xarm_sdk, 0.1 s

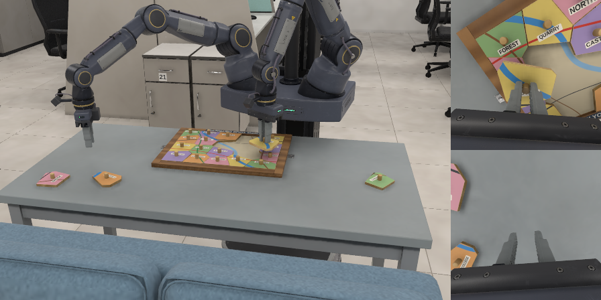R 579 -503 843, -1 0 -100, -87 -49 1, 29. L 359 33 851, 0 1 -100, -36 -93 -1, 12. Base. Camera 1714 515 1450, -83 -38 -41, -41 91 -2
right.set_servo_cartesian([578.7, -502.9, 842.9, 179.7, 0.3, -60.6])
right.set_gripper_position(222)
left.set_servo_cartesian([358.9, 33.3, 851.2, -179.6, 0.0, -21.4])
left.set_gripper_position(93)
base.move(0.0, 0.0, 0.0)

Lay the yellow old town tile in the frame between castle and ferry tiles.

right.set_servo_cartesian([583.4, -510.1, 841.4, 179.7, 0.1, -60.6])
left.set_servo_cartesian([354.5, 24.8, 848.8, -180.2, 0.1, -22.7])
left.set_gripper_position(69)
base.move(-0.1, -0.3, 0.0)
